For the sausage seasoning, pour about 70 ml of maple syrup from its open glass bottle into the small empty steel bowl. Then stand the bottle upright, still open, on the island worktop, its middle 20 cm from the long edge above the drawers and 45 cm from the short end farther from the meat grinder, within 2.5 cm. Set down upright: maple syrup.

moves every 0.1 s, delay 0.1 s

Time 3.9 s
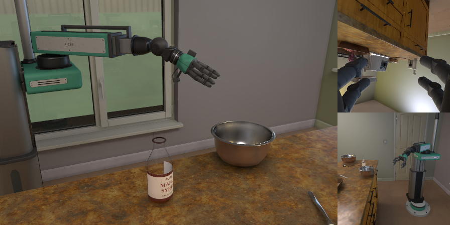C520 R541568524583545469529513595079t518452647i518547647m482547647r482453647e468540554

R478489454499509494500
R477490454499510495500
R477492453499510496500
R476494453500509496500
R476495453500509497500
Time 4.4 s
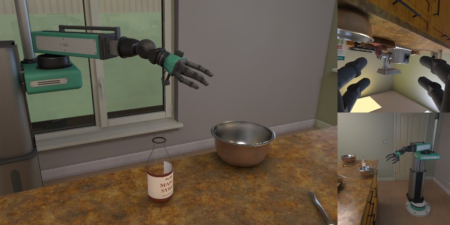C520 R529563498581537454546511588079t518452647i518547647m482547647r482453647e458540540

R476496453500510498500
R476497454500510498500
R476499453501509498500
R476500453501509499500
R476500453501509499500
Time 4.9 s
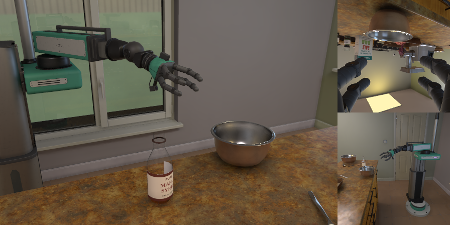C520 R515561472573534441560507580079t518452647i518547647m482547647r482453647e451540525

R476500453501509499500
R476500452501509499500
R476500452501509499500
R476500453501509499500
R476500453501508499500
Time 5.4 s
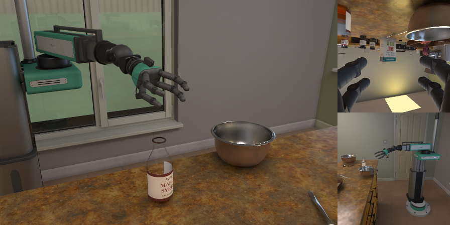C520 R501561445564534431572504569079t518452647i518547647m482547647r482453647e446540508

R476500453501508499500
R477500453501508499500
R479500458501507499500
R482500463501506499500
R486499472500505499500
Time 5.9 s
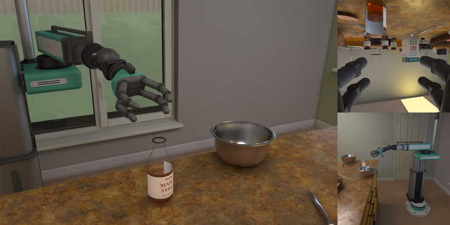C520 R488561420555534424581501558079t518452647i518547647m482547647r482453647e441540489

R490499480500504499500
R494500489
hold
hold
hold
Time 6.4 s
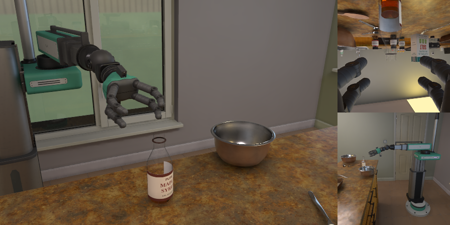C520 R484561413552534421584500555079t518452647i518547647m482547647r482453647e439540482

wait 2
R500505500e500505500
R500512500e500512500
R500519500e500518500
R500525500e501521499
R500529500e501522499
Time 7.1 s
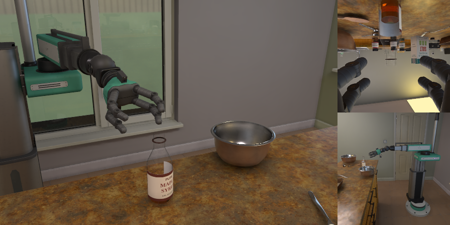C520 R484566413551534421584500555079t518452647i518547647m482547647r482453647e439545482

R500528500e501522499
R500525500e501522500
R500524500e500521500
R500525500e500521500
R500524500e500521500
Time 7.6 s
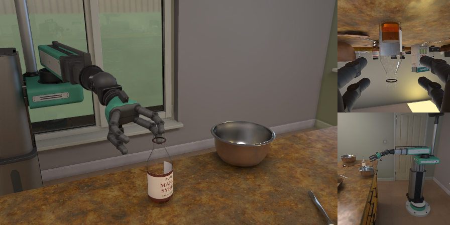C520 R484579413551536422584500555079t518452647i518547647m482547647r482453647e439557482

R500521500e500521501
R500516500e499519501
hold
R500501500
hold
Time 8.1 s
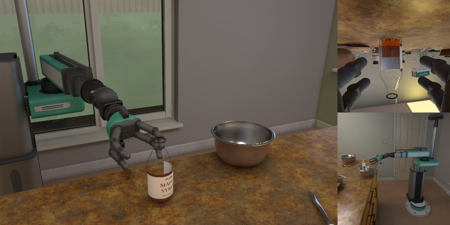C520 R484589413552534421584500555079t518452647i518547647m482547647r482453647e439568482

hold
hold
R502500496
R504500491
R508500483
R511500477
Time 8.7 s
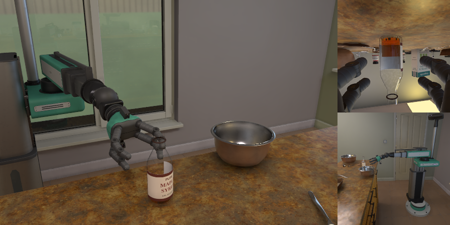C520 R485588411552534421584500555079t518452647i518547647m482547647r482453647e440567480

R514500474500501500500
R515500474
R513500478
R510500483
R507500489
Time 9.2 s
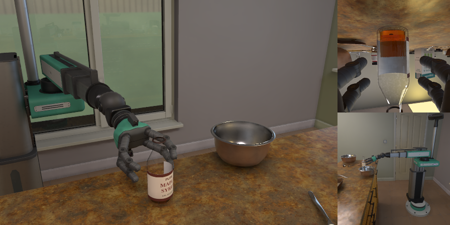C520 R492588398551534421584500554079t518452647i518547647m482547647r482453647e447567467

R505500493
hold
R501500499
hold
R500500500
Rt500504500i500496500m500496500r500504500
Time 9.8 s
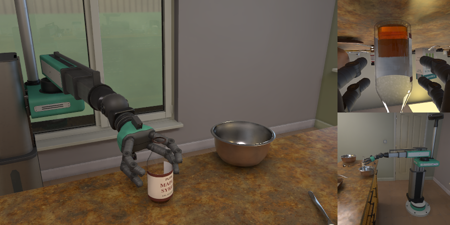C520 R494588394551534421584500554079t518452647i518547647m482547647r482453647e450567464

Rt500505500i500495500m500495500r500505500
hold
Rt500503500i500495500m500495500r500505500
Rt500504500i500495500m500495500r500505500
Rt500504500i500495500m500495500r500505500
Rt500504500i500495500m500495500r500505500
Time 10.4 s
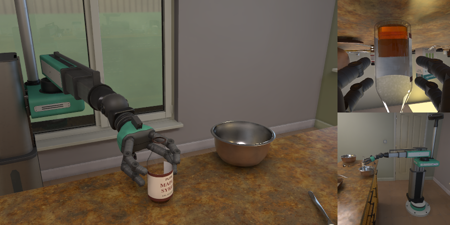C520 R494588394551534421584500554067t518458647i518541647m482541647r482459647e450567464

Rt500505500i500495500m500495500r500505500
Rt500505500i500495500m500495500r500505500
Rt500505500i500495500m500495500r500505500
Rt500506500i500495500m500495500r500505500
Rt500506498i500492498m500492498r500508498
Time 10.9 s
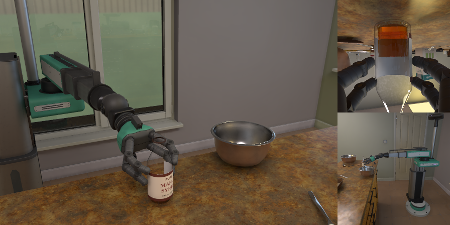C520 R494588394551534421584500554053t518465647i518535647m482535647r482465647e450567464

Rt500519495i500473492m500472492r500527492
Rt500531488i500456481m500456481r500543481
Rt500535486i500452477m500452477r500548477
Rr500547478
hold
Rt500533487r500546479
hold
R500499500
R500495500e500495500
R500487500e500487500
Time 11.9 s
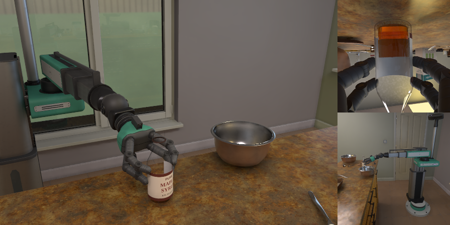C520 R494588394551534421584500554049t518468646i518533646m482533646r482468646e450567464

R500478501e500481501
R500474501e499478501
R500475500e499478501
R499479500e500478500
R499486500e500485500
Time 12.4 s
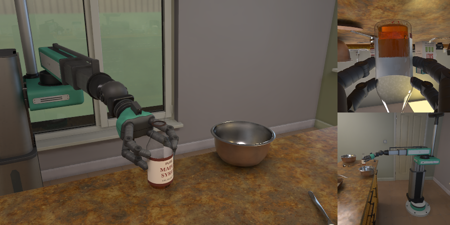C520 R495578394551533421584500554049t519468646i518533646m482533646r482468646e450557464

hold
hold
hold
R500500501
hold
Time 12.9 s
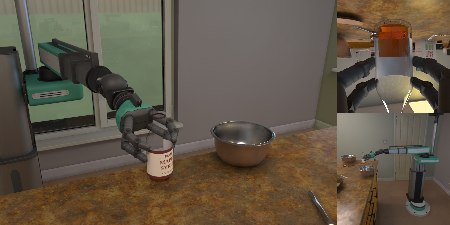C520 R494574394551534421584500554049t519468646i518533646m482533646r482468646e450553464

R500500500499500501500
R500500500498499503500
R500499501496499505500
R501499503494498508500
R504499505493498510500
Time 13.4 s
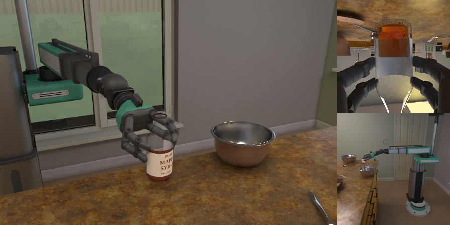C520 R494574394550534420584505555049t519468646i518533646m482533646r482468646e450553464

R506498506491497512500
R507498507490497514500
R508497508490497514500
R510497508490496513500
R511496508490496513500
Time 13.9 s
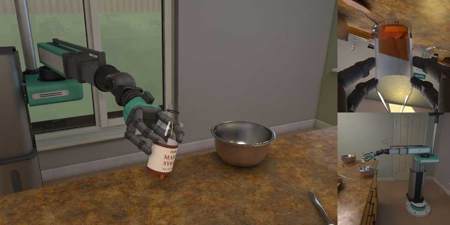C520 R498573397546533418576534556049t519468646i518533646m482533646r482468646e455553469

R512496509490496514500
R513496510490496514500
R514496510490496513500
R515496511490495513500
R516496512490495513500
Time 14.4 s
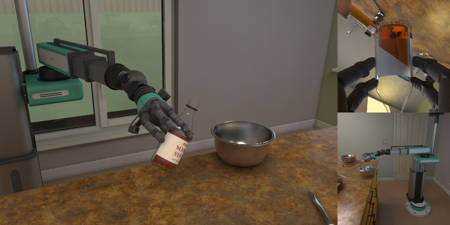C520 R505571402545529415559562552049t519468646i518533646m482533646r482468646e462553474

R516496512490496513500
R518496512490496513500
R519496513490495514500
R520497514491495514500
R520497514491496514500
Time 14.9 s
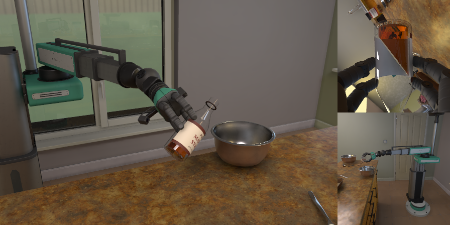C520 R515569409545526415535583543049t519468646i518533646m482533646r482468646e470553480

R521497514491496514500
R522497515491495513500
R521497514492496512500
R518498512493497511500
R514499510495498508500
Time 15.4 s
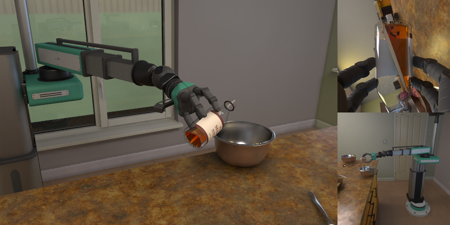C520 R526568416546523414509595530049t519468646i518533646m482533646r482468646e480553486

R509499507496498505500
R505499504497499503500
hold
R501500501500500501500
hold
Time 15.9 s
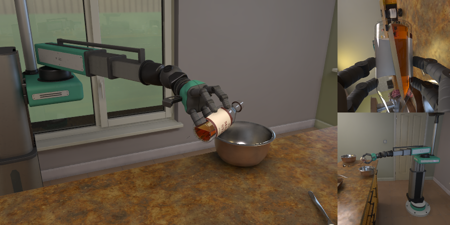C520 R531567420546522414499597524049t519468646i518533646m482533646r482468646e484554489

hold
R500499500500500501500
R499499500498500503500
R500499500496500507500
R501500501496499509500
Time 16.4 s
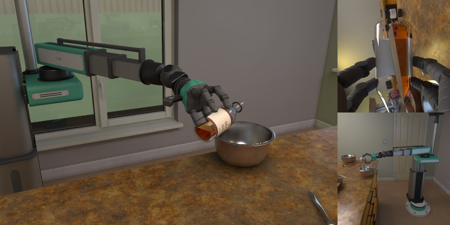C520 R531567420545522414496597523049t519468646i518533646m482533646r482468646e484554489

R502500501495499511500
R501500501493500514500t500535486i500451477m500451477r500547477
R502500502493501514500
R502500502493501514500
R502500502494501513500
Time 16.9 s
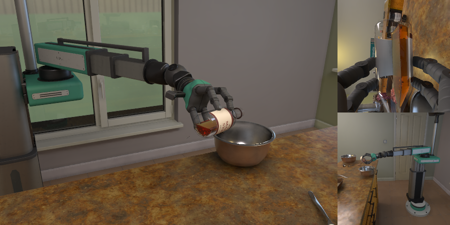C520 R532568420540523411474596513049t519468646i518533646m482533646r482468646e488553491

R502500502495501511500
R502499502496501509500
R501499502497501507500
R501499501498500505500
R500499500498500503500
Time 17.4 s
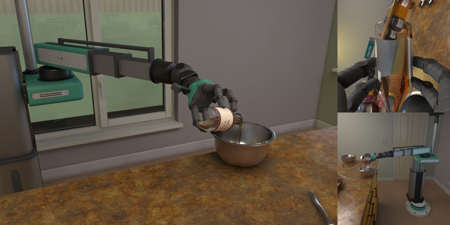C520 R533567421534523409456589506049t519468646i518533646m482533646r482468646e492553493

hold
R500500501
hold
hold
hold
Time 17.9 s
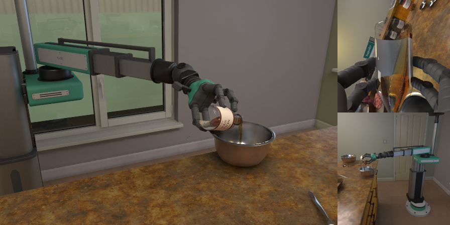C520 R533567421533523408453588505049t519468646i518533646m482533646r482468646e493553493

hold
hold
hold
hold
hold
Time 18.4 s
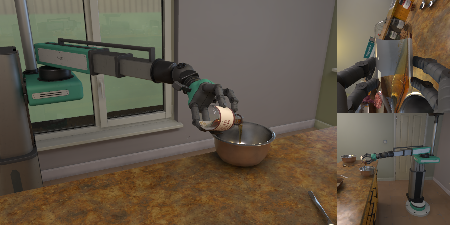C520 R533567421533523408453588505049t519468646i518533646m482533646r482468646e493553493

hold
hold
hold
hold
hold
